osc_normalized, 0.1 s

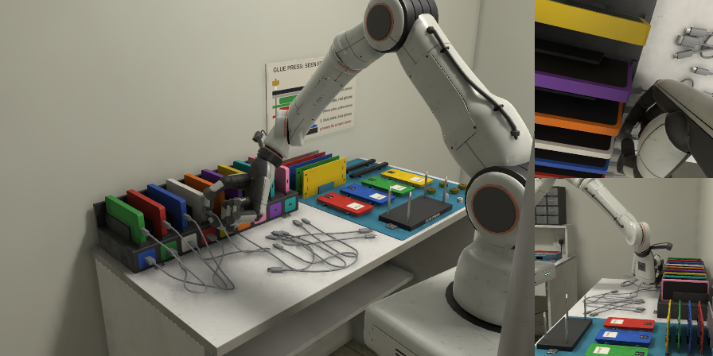R 691 216 93, 22 95 -20, -20 -16 -97, 0, tips 17 54 152, 26 79 156, 9 64 89, -15 61 79, -31 59 72. Base. Camera -317 684 572, 79 -51 -34, -55 -84 -2

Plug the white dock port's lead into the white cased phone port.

[0.003, 0.006, 0.001, -0.011, 0.005, -0.002, 1.00, 0.000, 0.000, 0.000, 0.000, 0.000, 0.000, 0.000, 0.000, 0.000, 0.000, 0.000, 0.000, 0.000, 0.000, 0.000, 0.000, 0.000, 0.000]
